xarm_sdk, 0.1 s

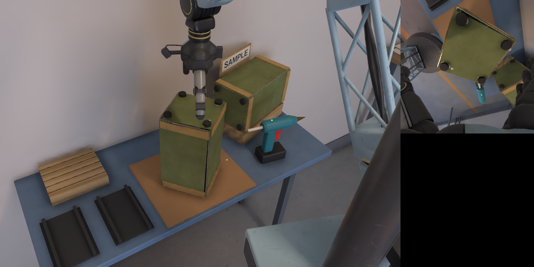R 636 252 369, -2 1 -100, 99 -13 -2, 152, tips 0 -119 156, 30 118 160, 0 118 160, -30 118 160. Base. Camera -243 426 986, 74 -16 -65, -19 -98 3
arm.set_servo_cartesian([635.9, 252.1, 368.8, -179.0, -0.4, 82.8])
arm.set_gripper_position(850)
arm.move_thumb(0.0, -119.3, 155.9)
arm.move_index(30.3, 118.5, 160.2)
arm.move_middle(0.0, 118.5, 160.1)
arm.move_ring(-30.3, 118.5, 160.0)
base.move(0.0, 0.0, 0.0)

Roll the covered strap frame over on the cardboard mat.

arm.set_servo_cartesian([641.5, 253.9, 369.5, -179.4, -0.2, 75.1])
arm.move_thumb(0.0, -119.9, 156.1)
arm.move_index(30.3, 118.9, 160.4)
arm.move_middle(0.0, 118.8, 160.3)
arm.move_ring(-30.3, 118.8, 160.3)
base.move(-0.1, 0.0, 0.0)
